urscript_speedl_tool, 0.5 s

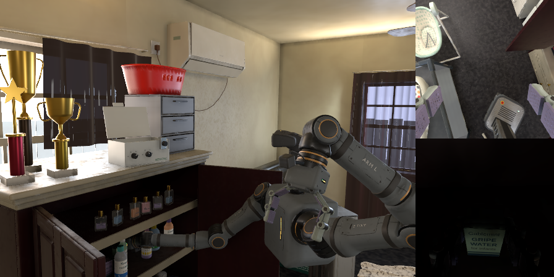R -436 702 1536, -73 36 58, 62 -1 78, 48. L 176 262 643, -34 90 -27, -65 -2 76, 106. Camera 762, 0 11 99, 100 -1 0

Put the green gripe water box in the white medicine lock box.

speedl(in_tool([0.034, 0.000, -0.023, 0.00, 0.20, 0.01]), a=5) # right
rq_move(160) # right
speedl(in_tool([0.000, 0.000, 0.000, 0.00, 0.00, 0.00]), a=5) # left
rq_move(0) # left
